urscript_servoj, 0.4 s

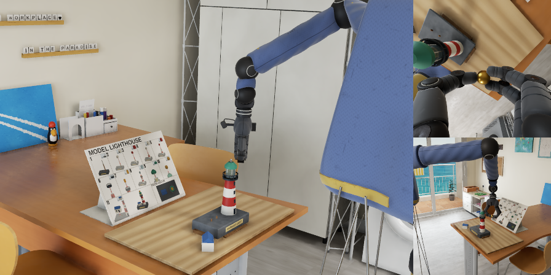R joints 103 39 -128 104 -59 3 -157, 746 -271 228, 1 0 -100, 63 -77 0, 14, tips 0 -20 158, 15 18 159, -15 16 159. Torso joints 858. Base. Camera -431 1226 834, 65 -71 -26, -73 -68 4
servoj([1.8025, 0.6824, -2.2294, 1.8119, -1.0273, 0.0448, -2.7413])
rq_move(231)
set_thumb([0.000, -0.020, 0.158])
set_index([0.015, 0.018, 0.159])
set_middle([-0.015, 0.016, 0.159])
set_torso([0.858])
set_base([0.000, 0.000, 0.0000])

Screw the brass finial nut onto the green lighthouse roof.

servoj([1.9086, 0.5804, -2.2771, 1.9044, -0.9919, 0.1069, -2.9955])
rq_move(255)
set_thumb([0.000, -0.014, 0.154])
set_index([0.015, 0.011, 0.157])
set_middle([-0.015, 0.011, 0.157])
set_base([0.000, 0.000, 0.0004])
